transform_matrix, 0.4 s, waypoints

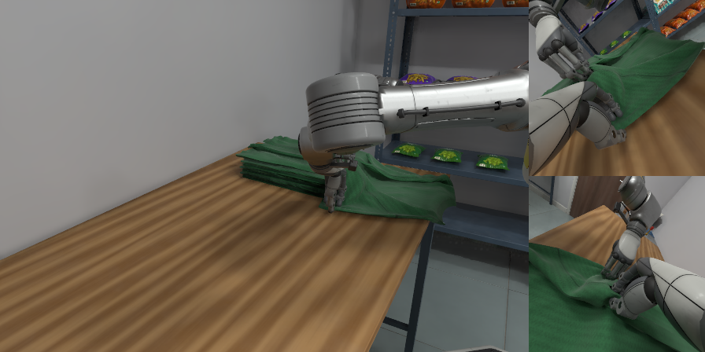R 556 6 87, 0 4 -100, 8 100 4, 0, tips 18 45 132, 25 61 135, 6 61 135, -11 56 132. L 528 144 16, 1 -4 -100, -15 99 -4, 25, tips 16 -32 134, 25 -73 135, 6 -74 135, -11 -71 132. Base. Camera 119 1051 475, 53 -76 -36, -82 -57 0
right matrix: -0.997 0.078 0.005 0.556 0.078 0.996 0.037 0.006 -0.002 0.037 -0.999 0.087; gripper: 0.000; thumb: 0.018 0.045 0.132; index: 0.025 0.061 0.135; middle: 0.006 0.061 0.135; ring: -0.011 0.056 0.132
left matrix: -0.989 -0.145 0.008 0.528 -0.145 0.989 -0.037 0.144 -0.002 -0.037 -0.999 0.016; gripper: 0.025; thumb: 0.016 -0.032 0.134; index: 0.025 -0.073 0.135; middle: 0.006 -0.074 0.135; ring: -0.011 -0.071 0.132
base: 0.000 0.000 0.000

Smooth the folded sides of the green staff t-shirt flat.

right matrix: -0.997 0.078 0.005 0.556 0.078 0.996 0.038 0.006 -0.002 0.038 -0.999 0.088; thumb: 0.019 0.057 0.127; index: 0.023 0.051 0.131; middle: 0.006 0.057 0.133; ring: -0.011 0.057 0.132
left matrix: -0.989 -0.145 0.008 0.528 -0.145 0.989 -0.036 0.144 -0.002 -0.037 -0.999 0.015; gripper: 0.003; thumb: 0.017 -0.046 0.130; index: 0.024 -0.063 0.133; middle: 0.006 -0.068 0.134; ring: -0.011 -0.066 0.131
